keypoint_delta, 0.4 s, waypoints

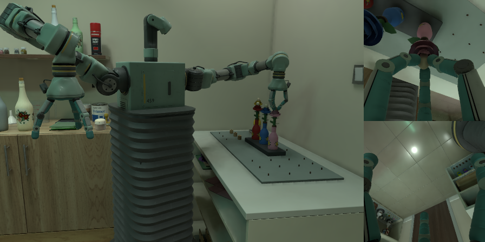R -314 171 749, 0 100 0, 85 0 52, 142, tips 0 -82 147, 71 41 147, -71 41 147. L 487 193 1416, -3 100 0, 91 2 -41, 12, tips 0 13 146, 13 -8 145, -12 -6 145. Base. Camera 451, 0 19 98, 100 -1 0

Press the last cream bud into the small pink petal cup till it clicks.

R500500500 L500495501505501497495501501t500503500i503499500m497498500 B500500500
